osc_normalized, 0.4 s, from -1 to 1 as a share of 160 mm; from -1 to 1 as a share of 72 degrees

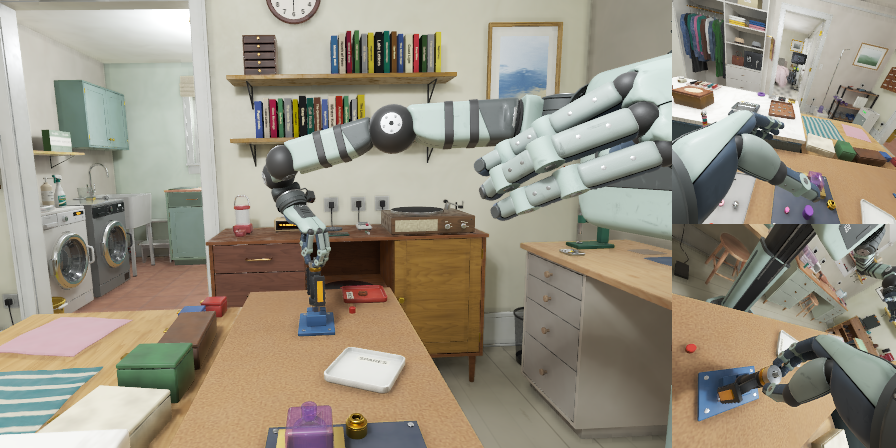R 500 -378 141, 0 0 -100, -54 84 0, 21, tips 13 20 105, 21 55 105, 5 51 106, -8 36 47. L 419 221 330, 29 -83 -48, -95 -30 -4, 81, tips 13 10 103, 18 -89 104, 3 -89 105, -11 -90 102. Base. Camera 593 450 338, -17 -98 -14, -99 17 -2

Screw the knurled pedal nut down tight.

[-0.011, -0.010, -0.004, -0.005, -0.003, 0.530, 0.10, -0.001, -0.043, -0.003, -0.004, 0.062, -0.001, 0.000, 0.089, -0.006, 0.000, -0.004, 0.022, 0.000, -0.003, 0.000, 0.000, 0.000, 0.000, -1.00, 0.000, 0.000, 0.000, 0.000, 0.000, 0.000, 0.000, 0.000, 0.000, 0.000, 0.000, 0.000, 0.000, 0.000, 0.000]
